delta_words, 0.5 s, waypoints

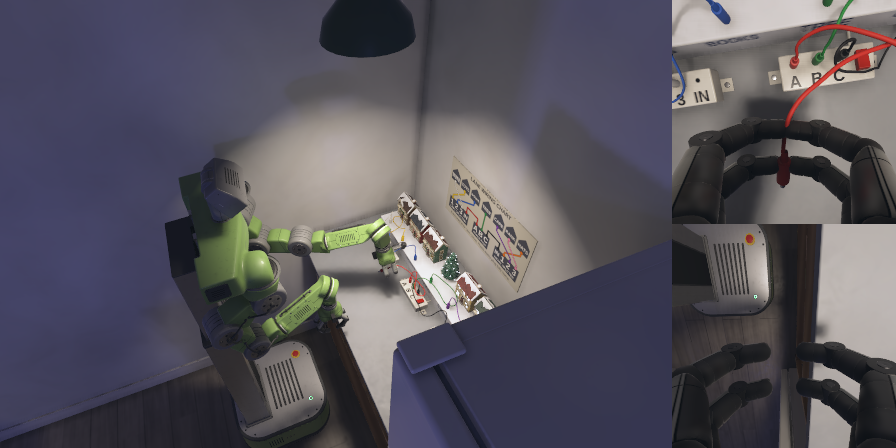R -114 1484 902, 0 100 0, 94 0 35, 20, tips 19 -18 131, 18 18 131, -18 19 131, -18 -19 131. L 129 1406 1109, 19 98 4, 18 1 -98, 0, tips 18 5 129, 18 -4 129, -18 -11 129, -18 11 129. Base. Camera 1532, -5 71 70, 100 7 0

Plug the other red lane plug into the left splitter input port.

R right 0 tipaway 0i500500500m500501500r500500500 L right 11 up 35 away 84 tipaway 14 ccw 26 tipright 32 open 1t500484488i500525478m500526481r500473480 B500500500
